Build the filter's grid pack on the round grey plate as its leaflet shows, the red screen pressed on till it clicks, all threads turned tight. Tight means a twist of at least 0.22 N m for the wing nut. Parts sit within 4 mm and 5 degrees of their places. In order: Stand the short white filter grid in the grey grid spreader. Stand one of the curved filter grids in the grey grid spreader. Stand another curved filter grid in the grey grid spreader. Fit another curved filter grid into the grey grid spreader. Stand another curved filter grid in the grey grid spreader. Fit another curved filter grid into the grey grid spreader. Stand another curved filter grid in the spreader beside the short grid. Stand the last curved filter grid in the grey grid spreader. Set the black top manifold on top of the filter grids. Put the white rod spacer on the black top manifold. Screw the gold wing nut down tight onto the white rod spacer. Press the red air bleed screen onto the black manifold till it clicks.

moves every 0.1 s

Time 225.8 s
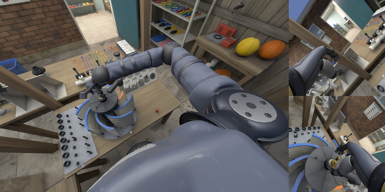C558 R430621330500600500411500545061t512508624i524584625m506584625r490540566l479539559e529565347 L316605317467586538518546413034t515478624i523429625m506429626r490460566l478461560e367543212 E470558

Rt503499500
hold
R498499498t504500500
R489500491
R479500488t503501501
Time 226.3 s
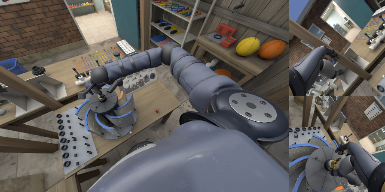C558 R428621328500600500410500544063t514506624i523584625m506584625r490540566l479539559e526566346 L316605317467586538518545413034t515478624i523429625m506429626r490460566l478461560e366543212 E470558

R473500495e474498493
R474500507t503503501
R481500519
R491500526t502505500
R504500527t500505500
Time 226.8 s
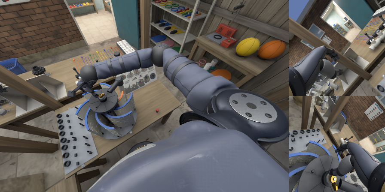C558 R418622333500600500410500544063t518506625i524584625m506584625r490540566l479539559e518565344 L316605317467586538518546413034t515478624i523429625m506429626r490460566l478461560e367543212 E470558

R516500524t498505500
R524500514t496504500
R528501502t495501499
R526501489t495499499e520498505
R519501479t496496499
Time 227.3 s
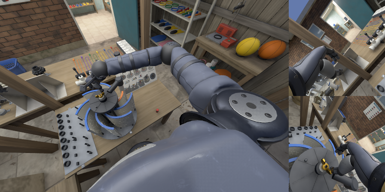C558 R428622337500600500411500545055t515514624i524584625m506584625r490540566l479539559e529565346 L316605317467587538518545413034t515478624i523429625m506429626r490460566l478461560e367543212 E470558

R506500473t498495500
R493500473t500495500
R481500479t502495500
R474500489
R473500502t504498501
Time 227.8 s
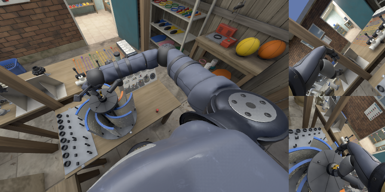C558 R424622327500600500410500545064t512505624i524584625m506584625r490540566l479539559e522566345 L316605317467586538518546413034t515478624i523429625m506429626r490460566l478461560e366543212 E470558

R477500514t504501501e482496495
R487500523t503503501
R498500527t502506500
R511500526t500506500
R521500520t498506500
